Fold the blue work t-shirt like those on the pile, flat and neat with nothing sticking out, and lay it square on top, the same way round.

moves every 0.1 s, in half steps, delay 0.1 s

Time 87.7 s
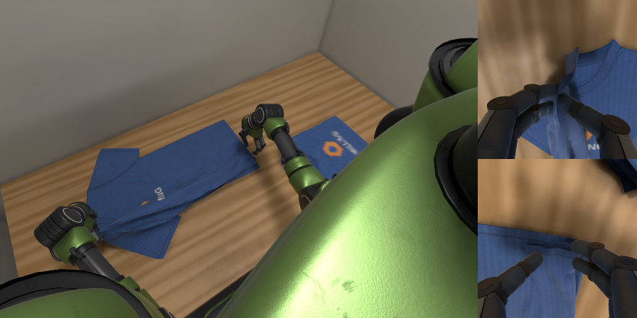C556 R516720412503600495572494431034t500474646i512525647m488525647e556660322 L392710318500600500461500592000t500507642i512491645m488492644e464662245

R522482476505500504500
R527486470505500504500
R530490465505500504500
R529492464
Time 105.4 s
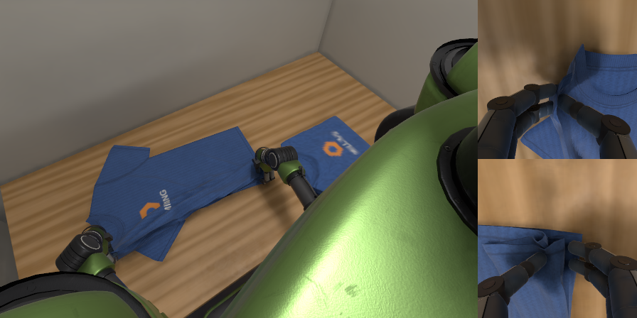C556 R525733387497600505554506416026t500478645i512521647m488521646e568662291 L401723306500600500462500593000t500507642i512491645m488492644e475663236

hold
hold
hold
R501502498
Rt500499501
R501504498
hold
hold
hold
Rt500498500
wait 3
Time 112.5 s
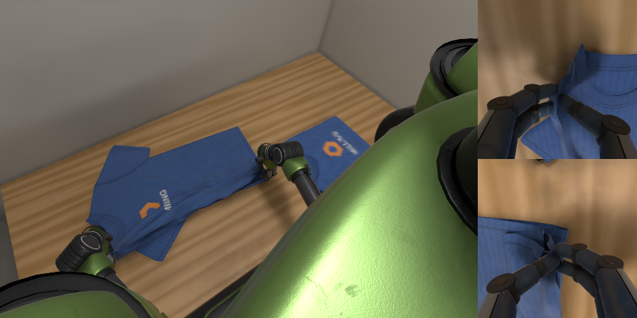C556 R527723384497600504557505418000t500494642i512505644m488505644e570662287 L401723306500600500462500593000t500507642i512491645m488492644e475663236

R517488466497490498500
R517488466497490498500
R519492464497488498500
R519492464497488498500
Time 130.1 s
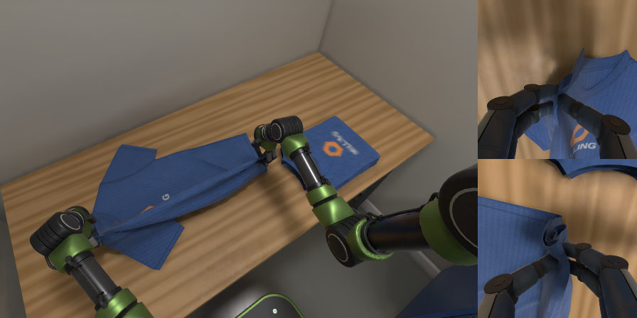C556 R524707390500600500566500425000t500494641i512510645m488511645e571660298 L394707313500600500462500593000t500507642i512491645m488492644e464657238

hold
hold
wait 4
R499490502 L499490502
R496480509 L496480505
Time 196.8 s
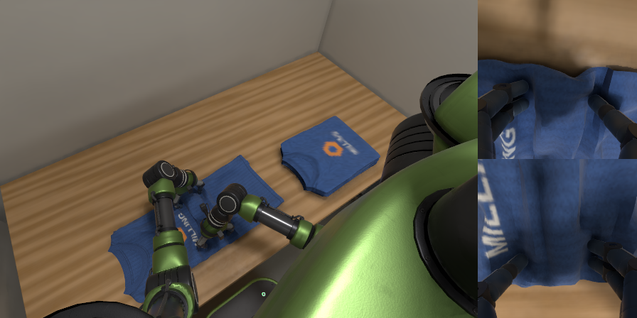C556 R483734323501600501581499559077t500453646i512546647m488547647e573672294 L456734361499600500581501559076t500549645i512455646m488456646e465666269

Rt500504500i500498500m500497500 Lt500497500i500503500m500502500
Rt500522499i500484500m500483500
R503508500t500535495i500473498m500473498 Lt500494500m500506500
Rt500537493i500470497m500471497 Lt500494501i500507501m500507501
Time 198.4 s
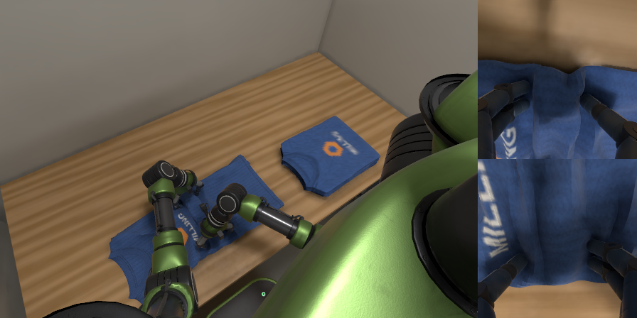C556 R483734323501600501581499559073t500454645i512544646m488544646e573672294 L455734361499600499581501559051t500531644i512463646m488463646e465666269

Rt500530495i500477497m500477497 L502506497t500491499i500512499m500513499
Rt500536491i500472495m500472495 Lt500502504i500504501m500504501
Rt500527492i500477495m500477495 L502506497t500505505i500500502m500501502
Rt500512497i500486498m500486498 Li500499502m500500502
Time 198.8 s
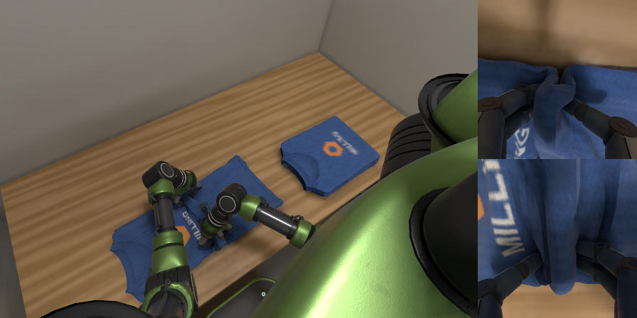C556 R483734323501600501581499559029t500479641i512525644m488526644e573673294 L455734361499600499581501559013t500512640i512482643m488481643e465666269

R501504498t500501503i500495501m500495501 Lt500503503m500499502
R501506498t500496504i500499502m500499502 Lt500503502i500498502
Rt500495504i500500502m500500502
Ri500501502m500501502
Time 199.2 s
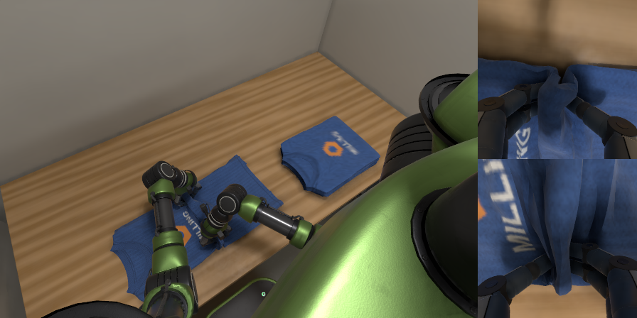C556 R483734323501600501581499559013t500487641i512516644m488516644e573672294 L455734361499600500581501559018t500516644i512481645m488481645e465666269

Rt500494503i500503502m500503502 Lt500504501i500497501m500498501
Rt500488503i500510502m500510502 Lt500511502i500491502m500492502
R501508498t500480503i500518502m500518502 Lt500519502i500484502m500485502
R501508498t500478503i500520502m500520502 Lt500520501i500483501m500483501
Rt500479502i500519501m500518501 L501510496t500518500i500483501m500483501
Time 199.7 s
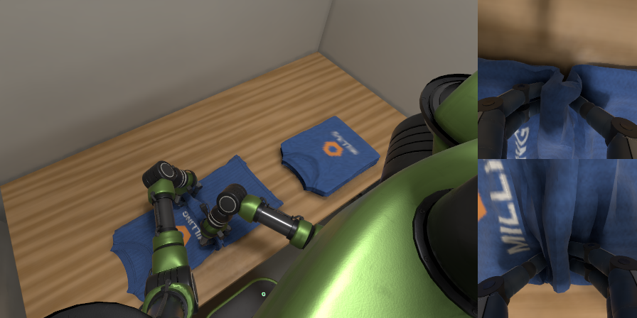C556 R483734323501600501581499559026t500479643i512521645m488522645e573672294 L456734361499600500581501559029t500524645i512477645m488477645e465666269

R501508498t500483501i500516501m500515501 Lt500514500i500485501m500485501
Rt500486501i500512501m500512501 Lt500510500i500488501m500487501
Rt500489501i500509501 Li500490501m500489501
R501508498t500504500i500498500m500497500 L499508494t500496500i500502500m500502500
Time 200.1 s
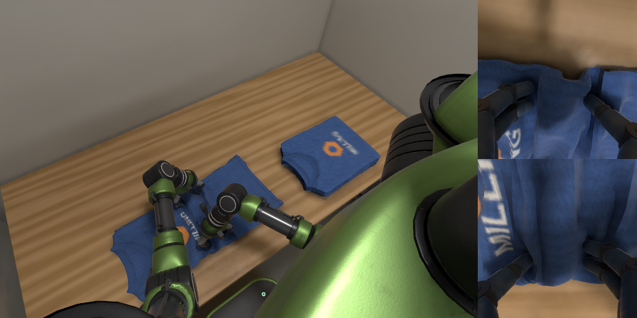C556 R483734323501600501581499559062t500461645i512539646m488539646e573672294 L456734361499600500581501559061t500541645i512463646m488463646e466666269

R504508498t500519497i500486498m500485498 Lt500481498i500514499m500514499
Rt500531492i500476496m500476496 L499510494t500469493i500524496m500524496
R504506498t500533489i500474494m500474494 Lt500468490i500527494m500527494
R501504498t500522493i500480496m500480496 Lt500478492i500521495m500522495
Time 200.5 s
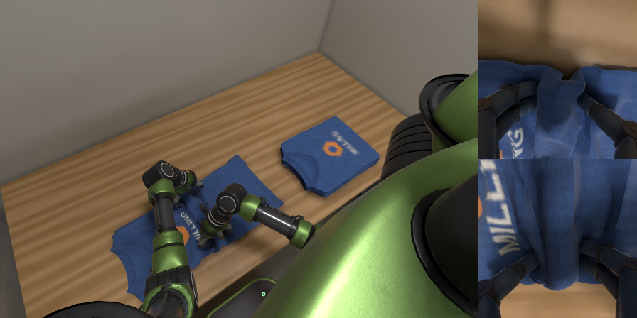C556 R483734323501600501581499559037t500475643i512529645m488529645e573673294 L455734361499600499581501559037t500526643i512472645m488472645e465666269

R501504498t500508499i500489499m500489499 Lt500492499i500511499m500512499
R501504498t500499504i500496502m500497502 L502504497t500501504i500503502m500504502
R501506498t500497504i500500502m500500502 L502506497t500505505i500500503m500500503
R501508498t500496504 Lt500505504i500499502
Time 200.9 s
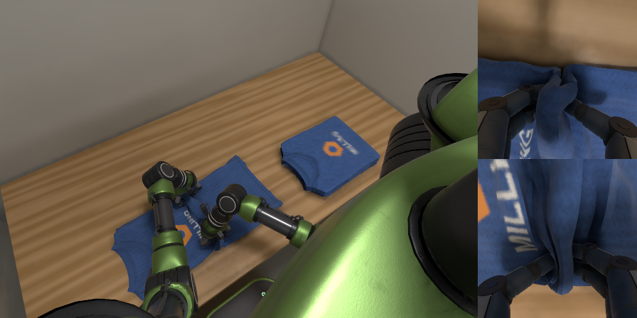C556 R483734323501600501581499559009t500489640i512515643m488515643e573672294 L455734361499600500581501559008t500511639i512487643m488487643e465666269

Ri500501501m500501501 L501510498t500504503i500499502
Rt500496503i500502502m500502502 Lt500503502i500498502m500499502
Lt500503502
hold
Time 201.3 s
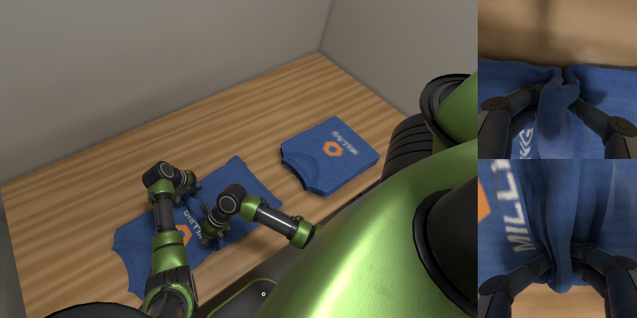C556 R483734323501600501581499559012t500487642i512516644m488516644e573672294 L455734361499600500581501559012t500515643i512487644m488486644e465665269

Rt500496502 Lt500503502m500498502
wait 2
Lm500499501
Rt500495502
R501508498t500501500i500498500m500498500 L501510496t500497499i500502500m500503500
Rt500511495i500490497m500490497 Lt500487495i500510497m500511497
R501506498t500521489i500482493m500482493 L501508496t500478489i500518493m500519493
Rt500523487i500480491m500480491 L502506497t500476486i500520491m500520491
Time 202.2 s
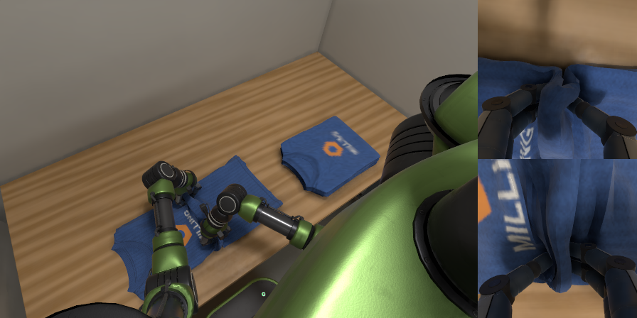C556 R483734323501600501581499559010t500488643i512515645m488515645e573673294 L455734361500600500581501559008t500513643i512488644m488488645e465666269

Ri500481492m500481492 Lt500477487m500519492
L502506497i500518492
hold
Lm500518492
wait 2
R501502498 L502504497
R501492498e499488502 L502494497e499488502
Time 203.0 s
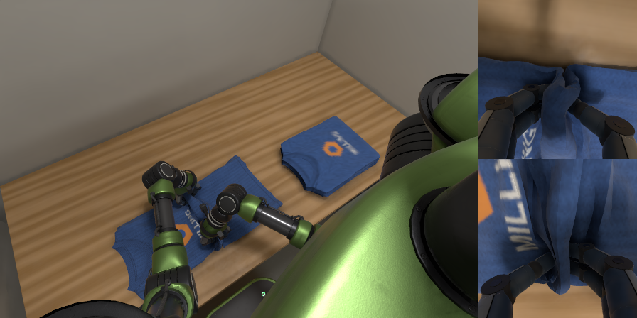C556 R483734323501600501581499559006t500490642i512513644m488512644e573672294 L455734361500600500581501559004t500512643i512491644m488491644e465666269

R501478498e499472502 L502478497e499472502
R501458498e499456502 L500458497e499454502
R501440498e500446500 L501440498e500446500
R501432498e500444500 L500432497e500444500
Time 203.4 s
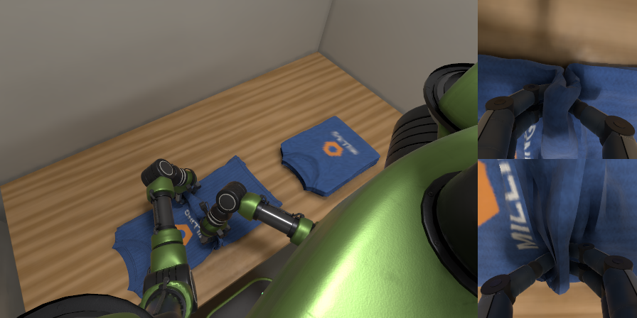C556 R483730323501600501581499559006t500490642i512513644m488512644e573669294 L455730361500600499581501559004t500512643i512491644m488492644e466662269

R501436498e499444502 L502436497e499444502
R501440498e497446500 L501440498e499444502
R501446498e497446500 L501444498e499444502
R501444498e497446500 L500444500e499444502
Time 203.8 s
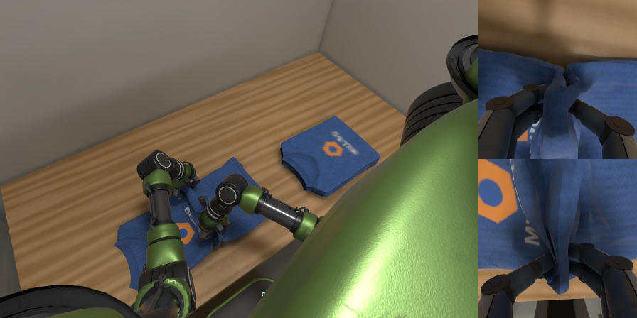C556 R483719323501600501581499559006t500490642i512513644m488512644e574660294 L455719361500600499581501559004t500512643i512491644m488492644e466653268

R501446498e497446500 L501444498e499444502
R501446498e497446500 L501446498e499444502
R501448498e497446500 L501446498e499444502
R501454498e497446500 L501454498e498444503
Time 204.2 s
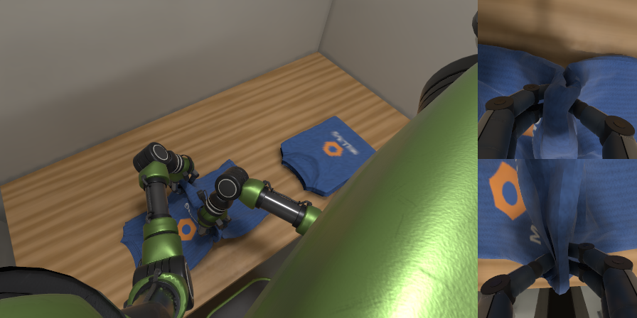C556 R483710323501600501581499559006t500490642i512513644m488512644e574651294 L455710361500600499581501559004t500512643i512491644m488492644e466644268

R500466497i500481492e496454502 L501466498e499450504
L500482497
hold
Rt500522488
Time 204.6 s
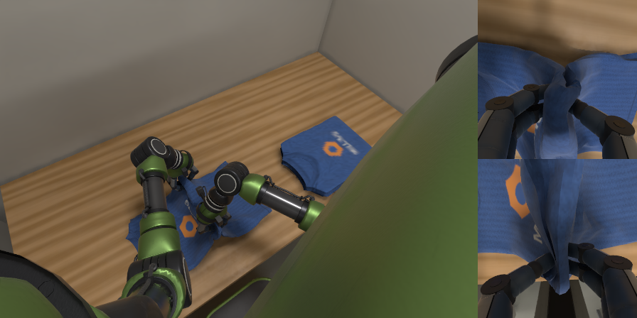C556 R483705323501600501581499559006t500490642i512512644m488512644e573643294 L455705361500600499581501559004t500512643i512491644m488492644e466636269

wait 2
Rm500482492
hold
R501498498
R501496498 L501496498
R501488498 L500488500
R502480497 L500480500
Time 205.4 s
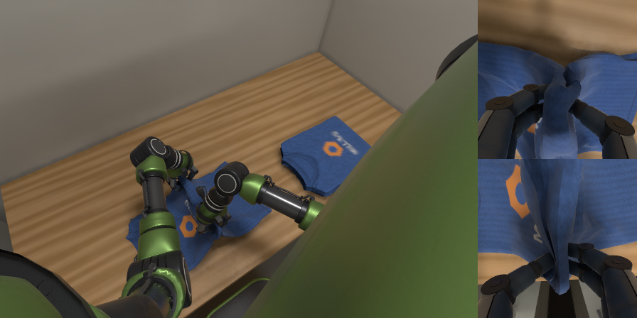C556 R483705323501600501581499559006t500490642i512512645m488512644e573643294 L455705361500600499581501559004t500512643i512491644m488492644e466636269

R502474497 L500474500
R504472495 L500472500
R504470495 L500468500
R504468495 L500466500
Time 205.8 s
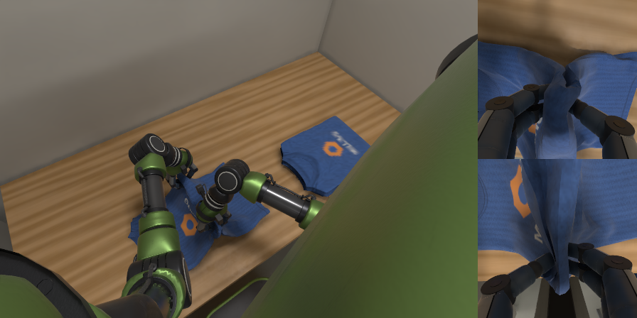C556 R483701323501600501581499559006t500490642i512512645m488512644e574642293 L455702361500600499581501559004t500512643i512491644m488492644e466636268

R502466497 L500464500
R502464497 L500462500
R501462496 L499460502
R501460496 L499458502
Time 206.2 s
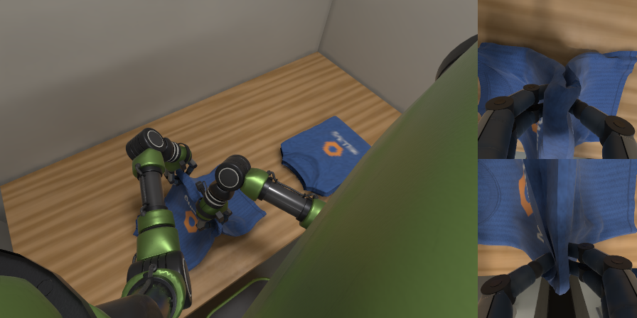C556 R484696323501600501581499559006t500490642i512512645m488512644e574642293 L455696361500600500581500559004t500512643i512491644m488492644e466636268

R502456494500502500500 L499458502
R502456497 L500456500
R504454495499502502500 L500454500
R502454497 L500452500500498500500
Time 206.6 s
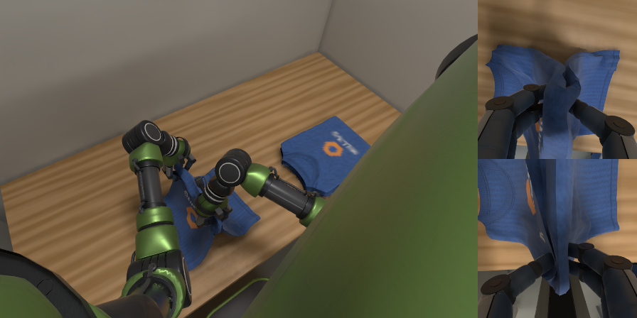C556 R484689322501600501581499559006t500490642i512512645m488512644e574642293 L455689362500600500581500559004t500512643i512491644m488492644e465636269

R502452497 L500452500
R501452498 L501452498
R501452498 L501452498501500498500
R500452497500502500500 L501450498
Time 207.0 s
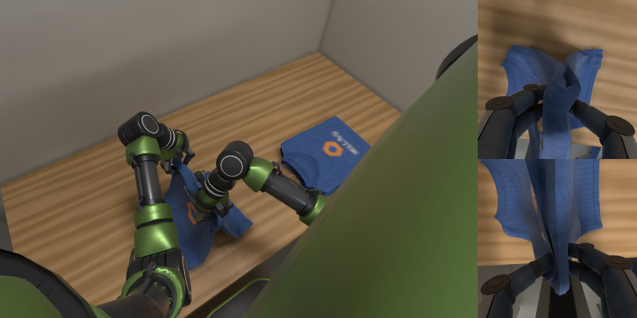C556 R484682322500600500581500558006t500490642i512512645m488512644e574642293 L455682362500600500580500560004t500512643i512491644m488492644e465636269

R500450497499502502500 L500450497
R501450496 L500450497503498500500
R501450498500502503500 L501450498
R501452498 L501450498
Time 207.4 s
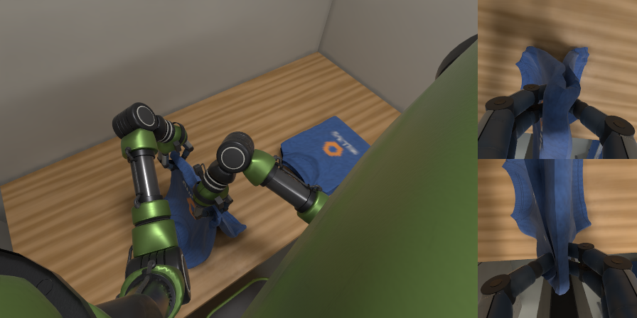C556 R484674322500600500582500558006t500490642i512512645m488512644e572643294 L455674362500600500580500559004t500512643i512491644m488492644e465635270

R501452498500502503500 L501450498503498500500
R502452497500502503500 L501450498
R501452498500504503500 L501452498
R501454498 L501454498501498498500
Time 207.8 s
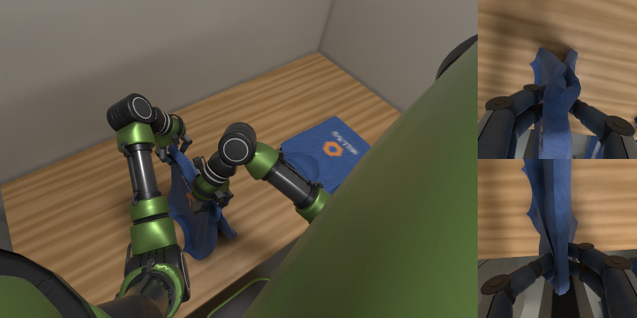C556 R484666322498600500582502557006t500490642i512512645m488512644e571643295 L455666362500600502580498561004t500512643i512491644m488492644e465635271

R501456498 L501456498503498500500
R501458496500502503500 L500458497503498500500
R501460496 L500460497503498500500
R502462497500504503500 L501462498
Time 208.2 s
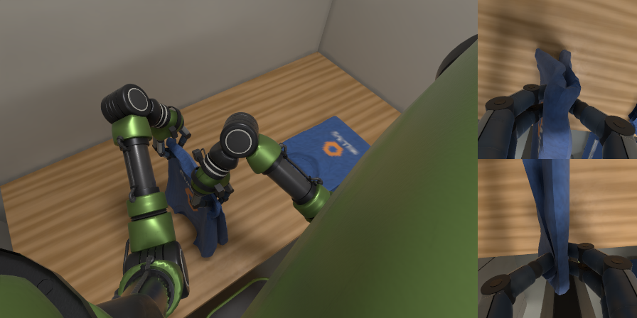C556 R484658322497600501583502555006t500490642i512512645m488512644e569643296 L455658362501600503579498561004t500512643i512491644m488492644e464634272

R501464498 L501464498503498500500
R501470498 L502470497
R501480498 L502480497
hold
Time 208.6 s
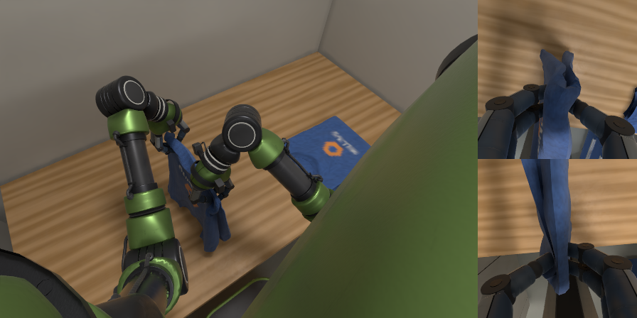C556 R484653322496600501584503554006t500490642i512512645m488512644e566643297 L455653362501600505578497562004t500512643i512491644m488492644e464634273

hold
hold
hold
hold
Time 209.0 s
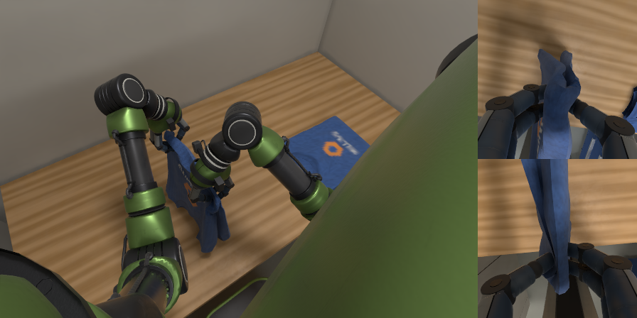C556 R484651322496600501584503554006t500490642i512512645m488512644e566643297 L455652362501600505578496562004t500512643i512491644m488492644e464633274

hold
hold
hold
hold
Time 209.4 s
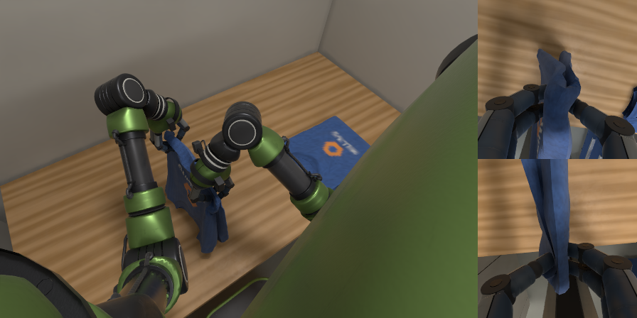C556 R484652322496600501584503554006t500490642i512512645m488512644e566643297 L455652362501600505578497562004t500512643i512491644m488492644e464633274

hold
hold
hold
hold
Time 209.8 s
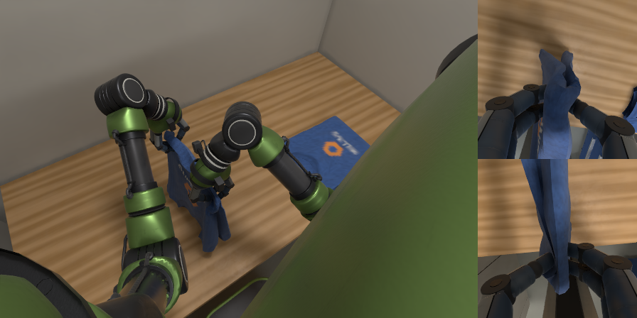C556 R484652322496600501584503554006t500490642i512512645m488512644e566643297 L455652362501600505578497562004t500512643i512491644m488492644e464633274

hold
hold
B500497500
B498490500
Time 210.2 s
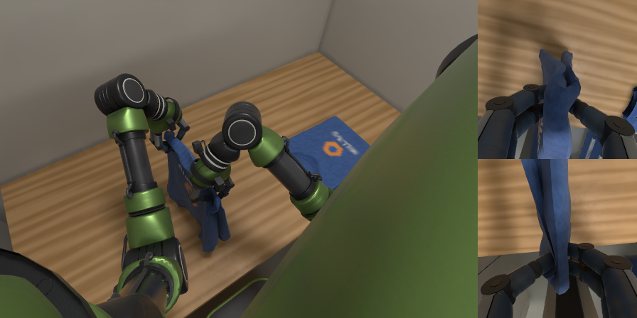C556 R484652322496600501584503554006t500490642i512512645m488512644e566643297 L455652362501600505578497562004t500512643i512491644m488492644e464633274

L501498498 B496479500
R507498500500500503500 B495468499
B494458499
B492450499
